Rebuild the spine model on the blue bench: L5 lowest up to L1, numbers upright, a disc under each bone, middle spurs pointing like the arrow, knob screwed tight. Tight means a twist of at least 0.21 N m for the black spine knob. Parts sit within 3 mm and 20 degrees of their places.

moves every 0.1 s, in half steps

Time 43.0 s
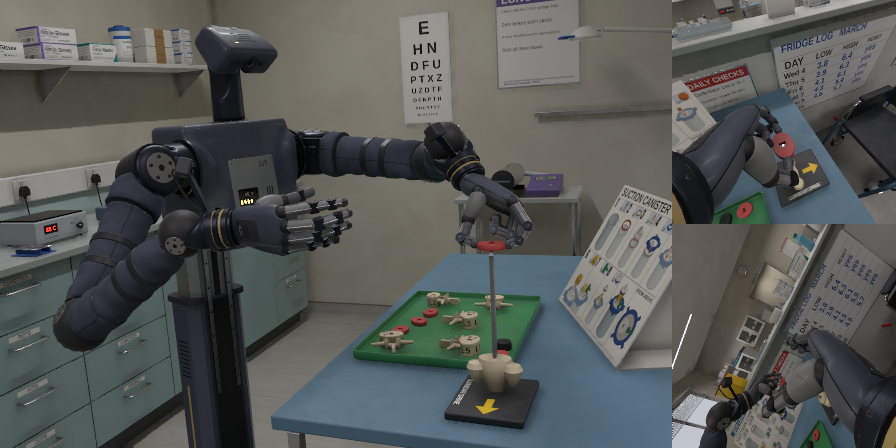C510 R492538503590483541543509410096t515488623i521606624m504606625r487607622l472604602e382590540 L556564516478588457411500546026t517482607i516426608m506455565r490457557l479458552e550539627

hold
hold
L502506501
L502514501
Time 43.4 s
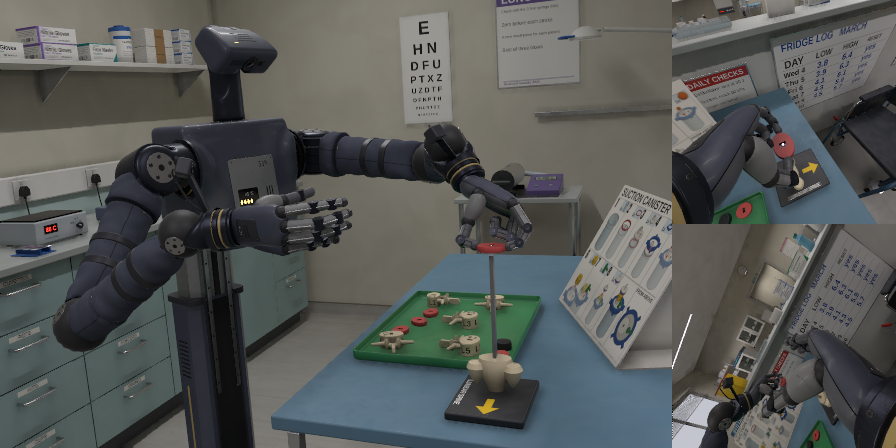C510 R492538503590483541543509410096t515488623i521606624m504606625r487607622l472604602e382590540 L556566516478588457411500546026t517482607i516426608m506455565r490457557l479458552e550539628

L500536500
L500556500
L499580502502498501500i501506498r500500501
L500588500i501505498e495538506
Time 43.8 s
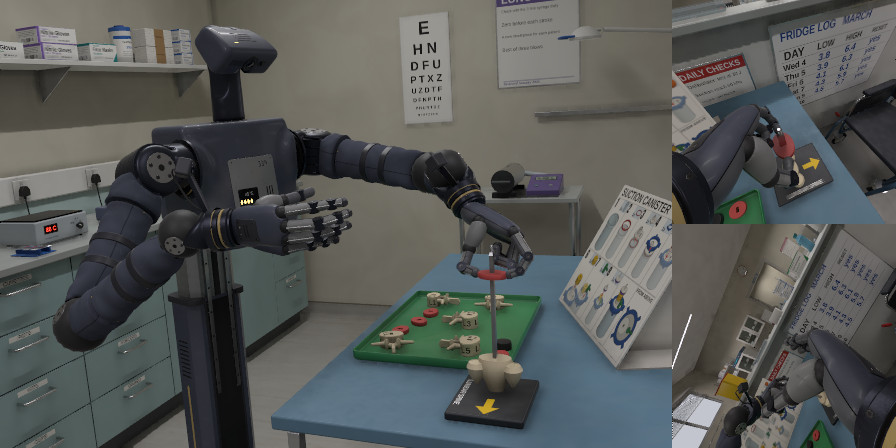C510 R492538503590483541543509410096t515488623i521606624m504606625r487607622l472604602e382590540 L556579516478588458411500545026t517482607i516426608m506455565r490457558l479458552e549545628

L500594500e493538506
L499592502
L499594502
L500590500
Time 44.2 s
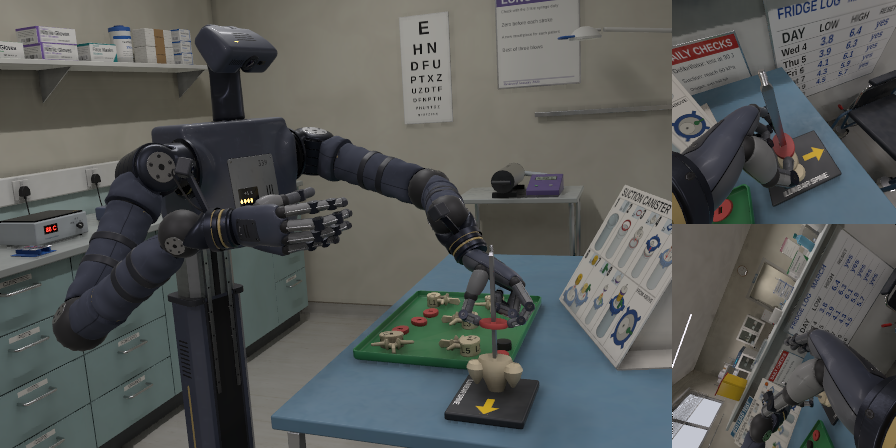C510 R492538503590483541543509410096t515488623i521606624m504606625r487607622l472604602e382590540 L556597516478588458411500545026t517482607i517426607m506455565r490457558l479458552e547554629

L500574500
L499556502
L499532502t500499500i500502500
L499514502t500501500i500499500
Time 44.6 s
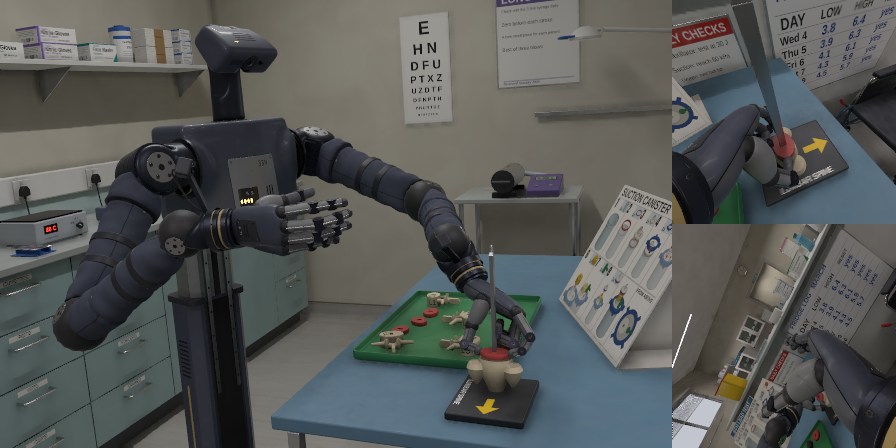C510 R492538503590483541543509410096t515488623i521606624m504606625r487607622l472604602e382590540 L556609516478588457411500545027t517482607i516426608m506455565r490457558l479458552e544560629

L500504500t500502500i500498500
Lt499504502i500497500
L500502500t498505504i499496502
Lt497506505i498494505m500501504r500502503l500501502
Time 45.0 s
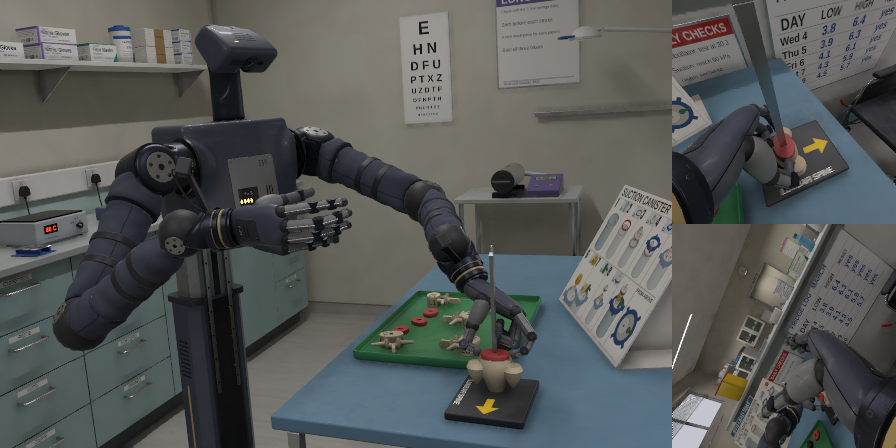C510 R492538503590483541543509410096t515488623i521606624m504606625r487607622l472604602e382590540 L556609516478588457411500545031t517484609i516422609m506455565r490457558l479458552e544560629

Lt497506505i499496504m500500506r500502504l501503503
Lt496507504m500501507r500501502l501502504
Lt499502500m500500505r500500502l501502503
L500494500r500500502l500500502e504492502
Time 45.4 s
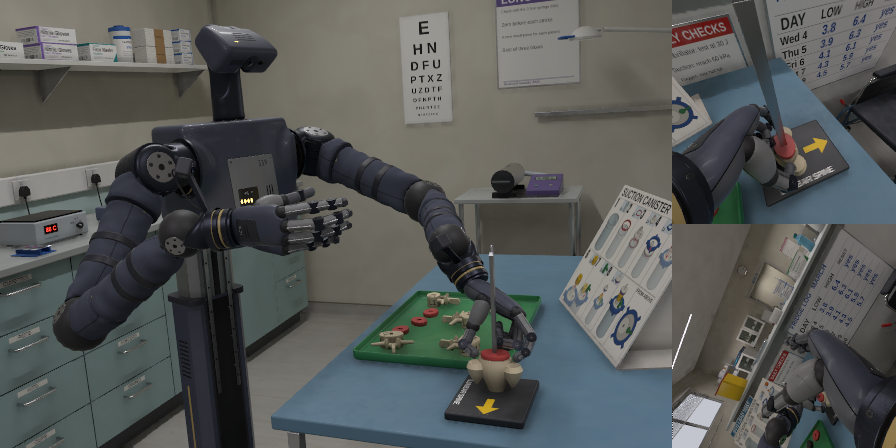C510 R492538503590483541543509410096t515488623i521606624m504606625r487607622l472604602e382590540 L556609516478588457411500545036t514489612i515418612m506456572r490459561l479461556e544560629

L501488503t500500499m500500502l500500502e507488503
L507478514r500500502l500500502
L515474531t501499500r500500502
L524474548r500500502l500500502
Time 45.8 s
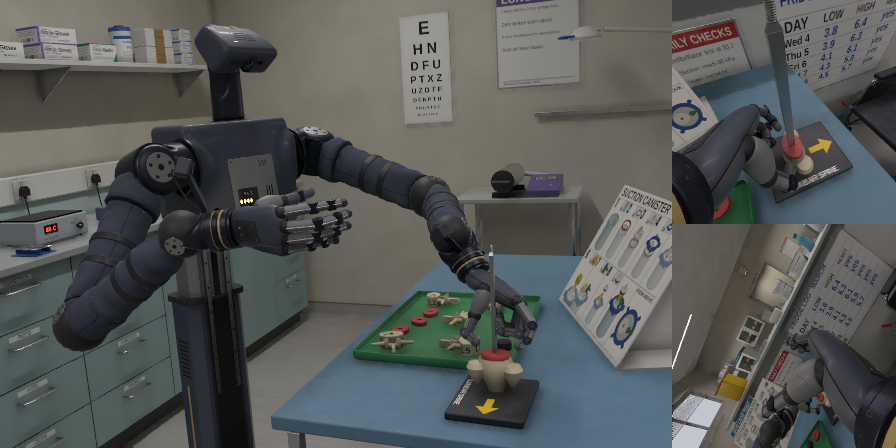C510 R492538503590483541543509410096t515488623i521606624m504606625r487607622l472604602e382590540 L558605520478588457411500545036t515488611i515418612m506456574r490459565l479461559e547558632

L531482558
L526490549
L516492533r500501501
L506496516
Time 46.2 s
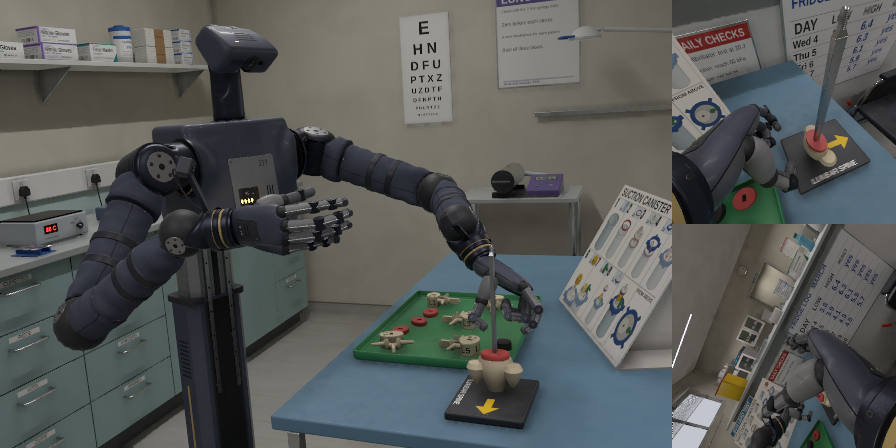C510 R493538503590483541543509410096t515488623i521606624m504606625r487607622l472604602e382590540 L563603529478588457411500545035t515488612i515418612m506456574r490460566l479461560e553558642

hold
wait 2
Lt500500499
Lt500501502i500498503m500500503
Lt502507508i502490510m499497519
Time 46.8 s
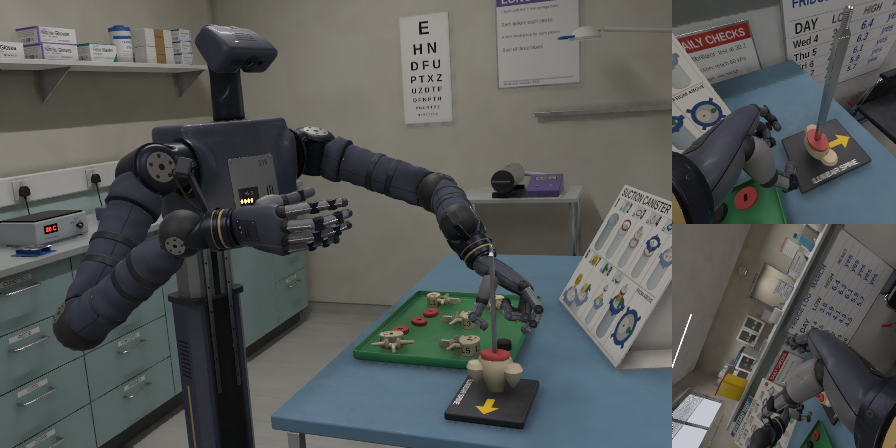C510 R492538503590483541543509410096t515488623i521606624m504606625r487607622l472604602e382590540 L563603529478588457411500545036t516488611i515418613m506457575r490460566l479461560e553558643

Lt502515512i505482512m499477541
Lt500521509i507482508m500453544
Lt498516504i506488502m501442530
Lt499508500i504495500m501465510
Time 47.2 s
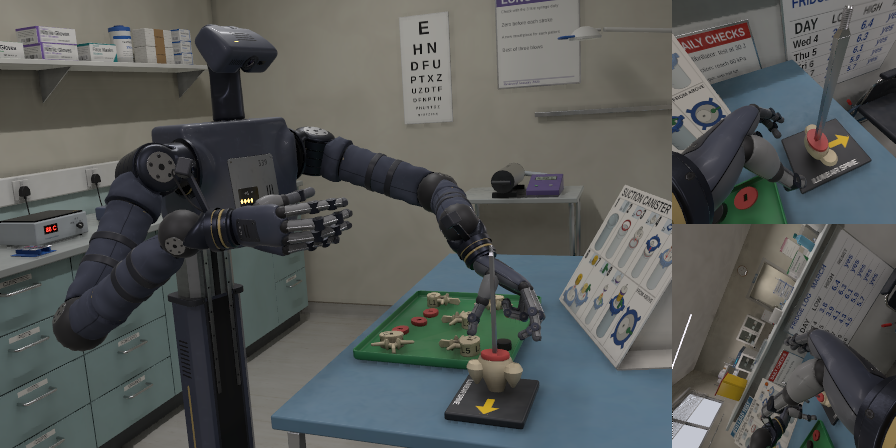C510 R492538503590483541543509410096t515488623i521606624m504606625r487607622l472604602e382590540 L563603529478588457411500545089t516509624i522396625m505414625r490460566l479461560e553558643

Lt499503500i502498500m501480501
hold
Lm500494500
L501500503500504500500t500489501i500506501m500508500
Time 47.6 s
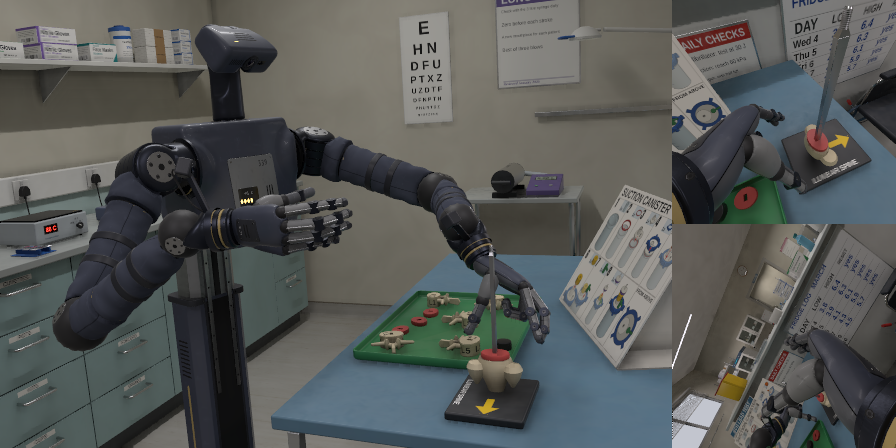C510 R492538503590483541543509410096t515488623i521606624m504606625r487607622l472604602e382590540 L563603529478588457411500545096t515512623i524394624m506394626r490460566l479461560e553558643

L500498509498508499500t500487501i500512501m500511500
L501498518497518501500t500486501i500513501m500511500e514492528
L500500529496532505500t500490500i500511500m500511500e520488544
L501500538493542506500t499500500i500499500m500501500
